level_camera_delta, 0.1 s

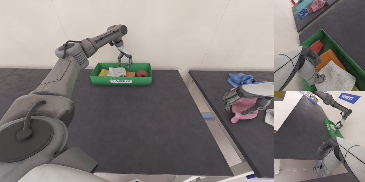R 420 349 271, 0 100 1, -86 0 51, 40, tips 14 23 134, 25 79 135, 6 79 135, -11 80 131. L -105 385 734, -29 96 0, -96 -29 1, 42, tips 14 -22 134, 25 -80 136, 6 -80 135, -12 -80 131. Base. Head 29 41. Camera 495, 0 66 75, 100 0 0

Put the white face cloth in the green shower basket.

R500500500500500500499t500500500i500501500m500500500r500501500 L491499494500500494497t500499500i500502500m500501500r500503500 B500500500
